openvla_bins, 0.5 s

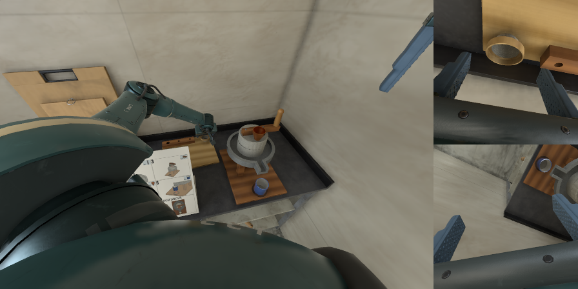R 294 -63 179, 0 71 71, -77 -45 45, 110. L -68 -59 858, -11 21 97, -98 16 -15, 83. Base. Head 39 45. Camera 654, 0 -71 -71

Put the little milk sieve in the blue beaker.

128 128 128 128 128 128 255 127 129 137 128 125 128 179 128 128 128 128 128
